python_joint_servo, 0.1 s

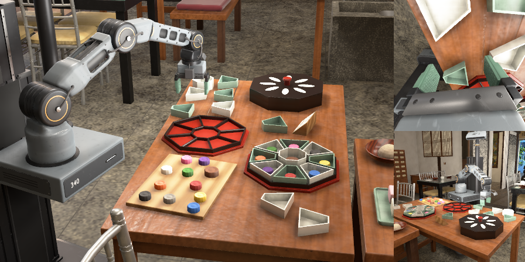R joints -76 57 54 0 69 149, 207 591 71, 1 0 -100, 95 30 1, 94. Torso joints 382. Base. Camera 1210 -1134 834, -45 79 -42, 87 49 -2
arm.servo_j([-1.329, 0.996, 0.941, -0.008, 1.204, 2.597])
arm.gripper.move(0.094)
torso.move(0.382)
base.move(0.000, 0.000, 0.000)

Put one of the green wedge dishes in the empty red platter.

arm.servo_j([-1.327, 0.978, 0.975, -0.008, 1.187, 2.595])
